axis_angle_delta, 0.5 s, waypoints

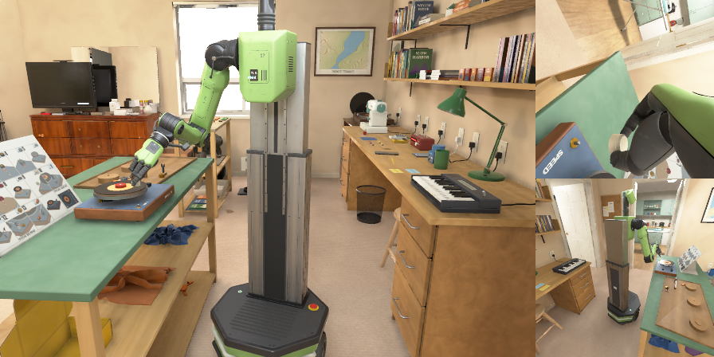R 434 -308 140, 20 -54 -82, 94 35 0, 11, tips 16 29 124, 16 65 125, 6 45 63, -10 43 56. Base. Camera 1380 491 475, -90 -33 -27, -34 94 0

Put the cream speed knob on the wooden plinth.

position: -0.1 0.0 -5.0; rotation: 0.09 0.28 0.96 2.5; gripper: 0.0; thumb: -0.1 1.0 -0.3; index: 0.1 -0.9 -0.3; middle: 0.0 0.0 0.0; ring: 0.0 0.0 0.0
base: 0.0 0.0 0.0
